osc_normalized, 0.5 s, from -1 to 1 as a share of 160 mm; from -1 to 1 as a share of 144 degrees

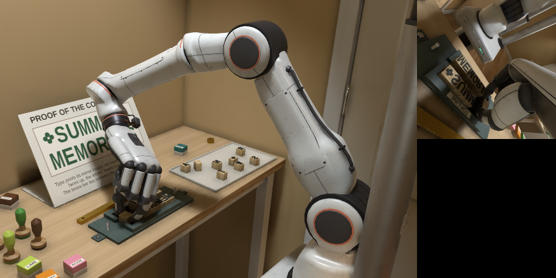R 490 178 31, -9 40 -91, -99 -14 3, 10, tips 22 44 176, 25 89 178, 6 62 106, -14 57 94, -30 56 85. Base. Camera -209 731 571, 60 -71 -37, -75 -66 5

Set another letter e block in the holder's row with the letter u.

[0.000, 0.000, 0.000, 0.000, 0.000, 0.000, 1.00, -0.002, 0.022, -0.008, -0.010, -0.019, -0.009, 0.014, -0.001, -0.039, 0.000, 0.000, -0.038, 0.007, 0.006, -0.033, 0.000, 0.000, 0.000]
